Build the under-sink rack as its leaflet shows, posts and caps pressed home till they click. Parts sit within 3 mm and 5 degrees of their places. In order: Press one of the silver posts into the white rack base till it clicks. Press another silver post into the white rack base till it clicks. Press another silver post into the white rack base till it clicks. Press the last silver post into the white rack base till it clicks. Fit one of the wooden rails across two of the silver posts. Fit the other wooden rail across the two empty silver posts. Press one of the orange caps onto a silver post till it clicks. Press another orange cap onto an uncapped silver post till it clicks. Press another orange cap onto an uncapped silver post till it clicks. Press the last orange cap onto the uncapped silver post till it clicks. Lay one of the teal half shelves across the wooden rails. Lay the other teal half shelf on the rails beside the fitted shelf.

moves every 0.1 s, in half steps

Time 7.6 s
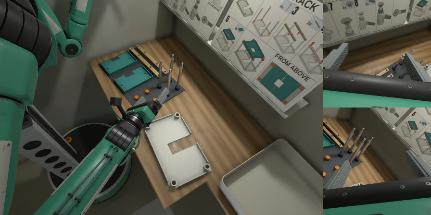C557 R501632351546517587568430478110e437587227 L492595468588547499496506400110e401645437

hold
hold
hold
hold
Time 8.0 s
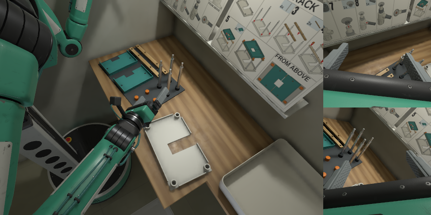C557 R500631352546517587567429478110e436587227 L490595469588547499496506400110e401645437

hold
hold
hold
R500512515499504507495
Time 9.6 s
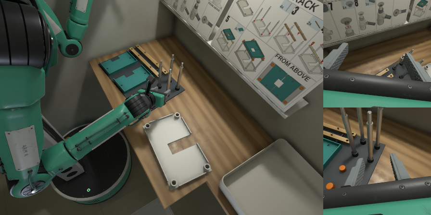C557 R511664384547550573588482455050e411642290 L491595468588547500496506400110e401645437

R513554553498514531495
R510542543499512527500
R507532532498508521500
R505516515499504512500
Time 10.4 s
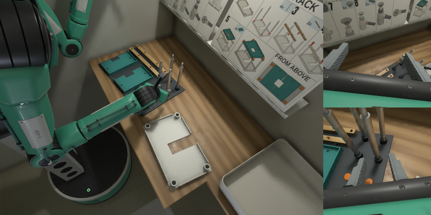C557 R514674395542560568585500448045e412647309 L491595469588547499496506400110e401645437

hold
hold
R499500498
hold
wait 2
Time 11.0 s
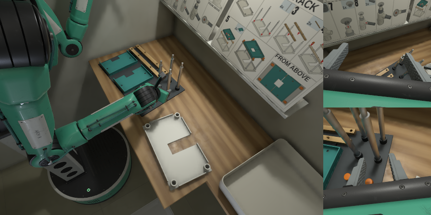C557 R514675395542560568585500448045e413647309 L491595469588547499496506400110e401645437

R505512515
R513524534
R519534544
R522534545
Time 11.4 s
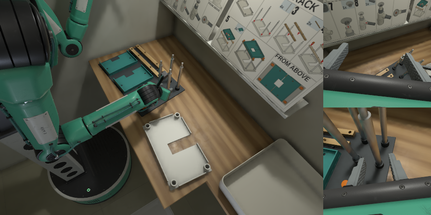C557 R517680402542560568585500448045e415648314 L491595469588547499496506400110e401645437

R520532541
R516526532
R510514518
Re511500500
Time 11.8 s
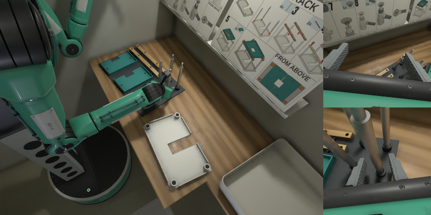C557 R521685408542560568585500448045e420649320 L491595469588547499496506400110e401645437

R499498498
R498500496500500500460
R497500499500500500460
R499498498500500500465
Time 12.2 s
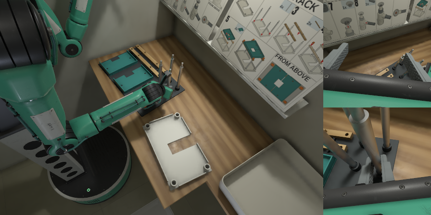C557 R520685408542560568585500448015e420649319 L491595469588547499496506400110e401645437

hold
R499494498
R497476499
R497456499
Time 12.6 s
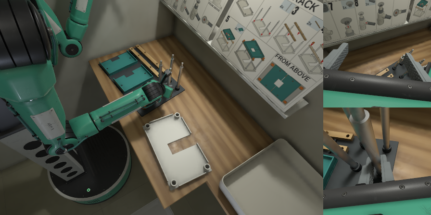C557 R521682407542560568585500448014e420649319 L491595469588547499496506400110e401645437

R497448499
R498452501
R498470501
hold
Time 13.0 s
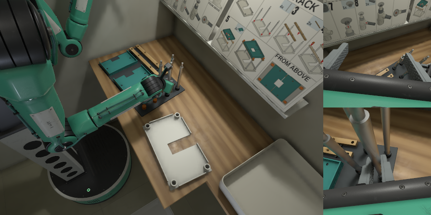C557 R520674408542560568585500448014e419649321 L491595469588547499496506400110e401645437

R499498498
hold
R499498494502502499500
R508498473502508499500e495500489
R516498447500514500500e489498485
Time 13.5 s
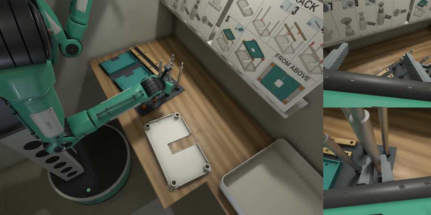C557 R521675406543560567584500446014e418649320 L491595469588547499496506400110e401645437

R526498421500522500500e481496482
R531498406500526500500e476494484
R533500396500530500500e476494484
R534498393500530500500
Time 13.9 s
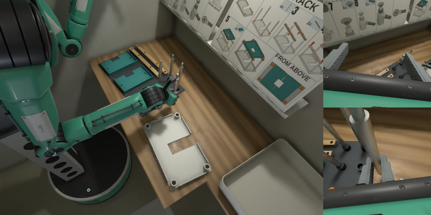C557 R528674387554560559573500432014e414648316 L491595468588547499496506400110e401645437

R534498393499530498500
R534498393499530498500
R534498393500530500500e489498496
R534498393500530500500e496500502
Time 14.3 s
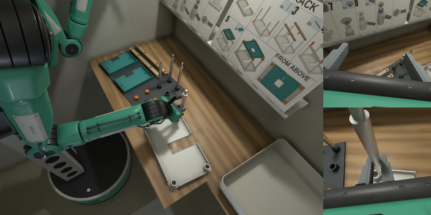C557 R535675365565560546557500418014e410647315 L491595469588547499496506400110e401645437

R534498393500530500500e496500530
R532498394500530500500e499500538
R530498395498530501500
R531498392497530499500
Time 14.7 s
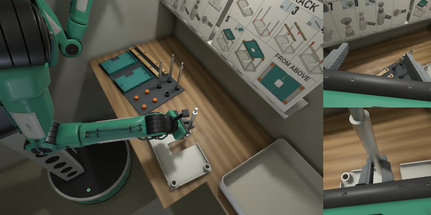C557 R542675343573561531539500408014e410647319 L491595469588547499496506400110e401645437

R532498394500530500500e519506505
R530498399500528500500e524506505
R524498415500522500500e523506523
R516498438499518498500e521504539
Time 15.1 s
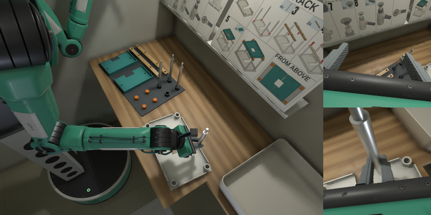C557 R549675322578561517521500402014e414648321 L491595468588547499496506400110e401645437

R508496468e514502533
R500498489498504501500e507500516
hold
hold
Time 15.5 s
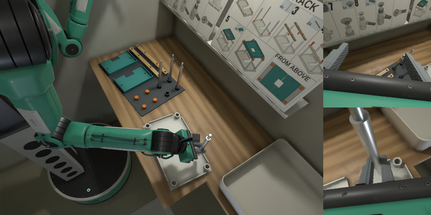C557 R550675318578561512516500401014e416648325 L491595469588547499496506400110e401645437

R511500486
R524504470
R532506458
R533508455e542506492
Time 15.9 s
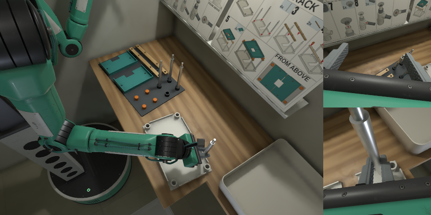C557 R554676313578561513516500401014e420649320 L491595469588547499496506400110e401645437

R530506458e541506499
R524506470
R512508482
R501512493
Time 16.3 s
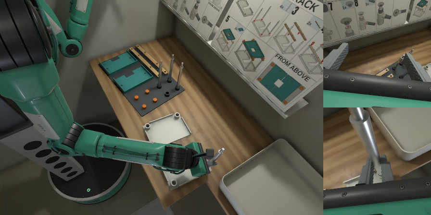C557 R560678307578561513516500401014e427650319 L491595468588547499496506400110e401645437

R497518499
R496520502
R498526501
R497536497
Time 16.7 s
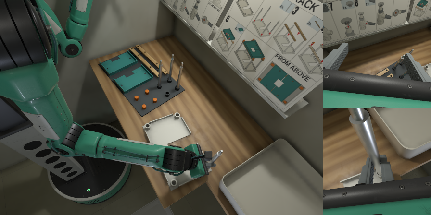C557 R560682307579561513516500401014e426650319 L491595469588547499496506400110e401645437

R497538497
R497534499
R497530497
hold
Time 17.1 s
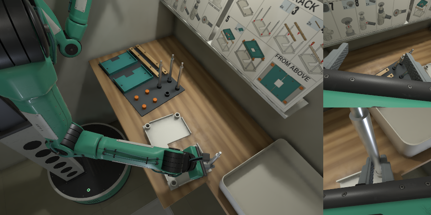C557 R560686307580558513516500401015e426650318 L490594469588547499496506400110e401645437

hold
hold
R496508500
R497494499e502500504
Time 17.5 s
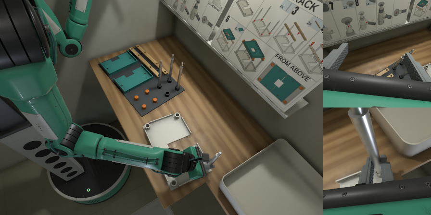C557 R560686307580559513516500401015e426650318 L490595469588547499496506400110e401645437

R497492499
R497490499
hold
hold
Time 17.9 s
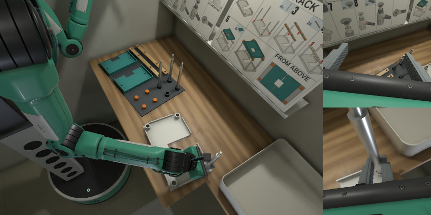C557 R560685306579560513516499401015e426650318 L491595468588547499496506400110e401645437

hold
R498502501
R498506501501500502530
hold
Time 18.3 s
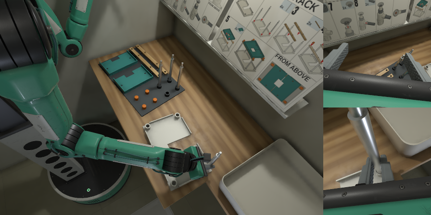C557 R560686306579560513516500401020e426650318 L491595468588547499496506400110e401645437

hold
hold
hold
hold
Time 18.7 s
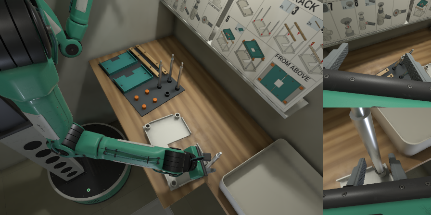C557 R560686307578561513516500401045e426650318 L491595468588547499496506400110e401645437

R477484497
R456468495
R441456506500496500500
R442458528500490500500
